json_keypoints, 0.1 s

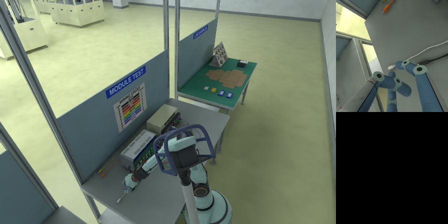R 426 223 105, 57 23 -79, -71 -35 -61, 26, tips 0 28 102, 15 8 146, -15 9 147. Base. Camera -235 744 1350, 40 -69 -61, -87 -49 -1
{"arm": {"points": [357.9, 194.9, 199.6, 442.5, 230.7, 119.0, 409.6, 214.6, 90.6], "thumb": [0.0, 28.4, 102.4], "index": [15.3, 8.5, 146.3], "middle": [-15.3, 8.7, 146.8]}, "base": [0.0, 0.0, 0.000]}

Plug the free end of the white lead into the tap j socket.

{"arm": {"points": [363.5, 190.4, 190.4, 442.7, 240.7, 112.2, 413.9, 219.9, 83.1], "thumb": [0.0, 28.3, 102.0], "index": [14.9, 8.2, 145.7], "middle": [-15.2, 8.7, 146.8]}, "base": [0.0, -0.2, 0.000]}
